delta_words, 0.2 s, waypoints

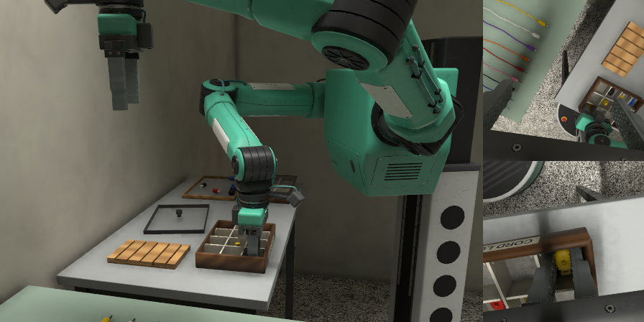R 24 397 801, 0 100 0, -20 0 -98, 17. L -181 45 642, 0 100 0, -10 0 99, 110. Camera 419, 0 22 97, 100 1 0

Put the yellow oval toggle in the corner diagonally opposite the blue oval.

R down 3 close 17 L right 0 tipaway 0
